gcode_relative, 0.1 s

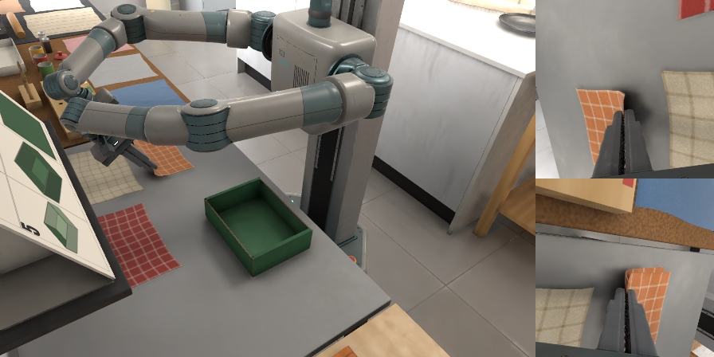R 561 -257 806, -57 1 -82, -82 0 57, 3. L 561 -79 804, -57 0 -82, 82 0 -57, 3. Base. Camera 826 875 1549, -45 -63 -64, -83 55 4

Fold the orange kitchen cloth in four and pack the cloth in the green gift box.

T1 G91 G1 X0.0 Y-0.1 Z1.0 A0.0 B0.0 C0.0 S21.6
T2 G91 G1 X0.0 Y0.0 Z1.0 A0.0 B0.0 C0.0 S21.6
